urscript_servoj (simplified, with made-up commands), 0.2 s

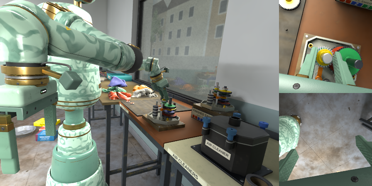R joints 70 14 97 117 67 123 6, 141 -580 165, 0 0 -100, 0 -100 0, 110. L joints 65 3 -80 80 71 -117 -47, 519 -3 132, 46 19 -87, 37 -93 0, 30. Torso joints 442. Base. Camera 322 -858 338, 5 98 -21, 100 -4 6
right: servoj([1.2245, 0.2516, 1.6904, 2.0493, 1.1766, 2.1501, 0.0997])
right: rq_move(0)
left: servoj([1.1388, 0.0474, -1.3941, 1.3895, 1.2391, -2.0450, -0.8223])
left: rq_move(187)
set_torso([0.442])
set_base([0.000, 0.000, 0.0000])

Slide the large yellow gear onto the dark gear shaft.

left: servoj([1.1521, 0.0485, -1.3814, 1.4041, 1.2670, -2.0768, -0.8088])
set_base([0.000, 0.000, -0.0002])
